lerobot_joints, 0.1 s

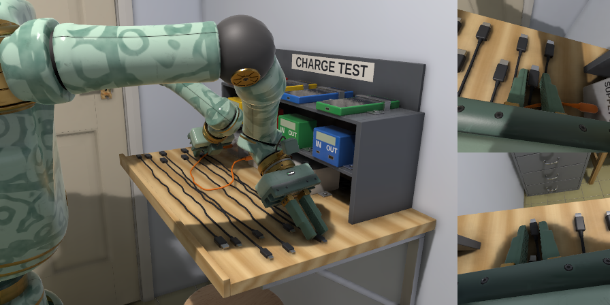R joints 107 24 -134 89 -146 113 115, 534 -333 15, 10 -77 -63, -99 -12 -1, 19. L joints 96 5 -118 69 127 -137 27, 539 184 16, 2 77 -64, 100 -1 2, 21. Torso joints 276. Base. Camera 101 -854 372, 43 85 -30, 89 -45 -1
{"right_j1.pos": 107.3, "right_j2.pos": 23.9, "right_j3.pos": -134.1, "right_j4.pos": 89.4, "right_j5.pos": -146.5, "right_j6.pos": 113.5, "right_j7.pos": 115.2, "right_grip.pos": 17, "left_j1.pos": 96.3, "left_j2.pos": 4.5, "left_j3.pos": -118.2, "left_j4.pos": 68.8, "left_j5.pos": 126.8, "left_j6.pos": -137.2, "left_j7.pos": 27.3, "left_grip.pos": 19, "t1.pos": 275.9, "forward.pos": 0.0, "left.pos": 0.0, "turn_left.pos": 0.0}

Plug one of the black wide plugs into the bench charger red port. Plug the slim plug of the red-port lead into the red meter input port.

{"right_j1.pos": 107.1, "right_j2.pos": 23.9, "right_j3.pos": -134.1, "right_j4.pos": 89.2, "right_j5.pos": -146.6, "right_j6.pos": 113.1, "right_j7.pos": 115.3, "right_grip.pos": 0, "left_j1.pos": 95.9, "left_j2.pos": 5.0, "left_j3.pos": -117.6, "left_j4.pos": 69.1, "left_j5.pos": 126.3, "left_j6.pos": -136.5, "left_j7.pos": 26.6, "left_grip.pos": 0, "t1.pos": 275.1, "forward.pos": 0.0, "left.pos": 0.0, "turn_left.pos": 0.0}
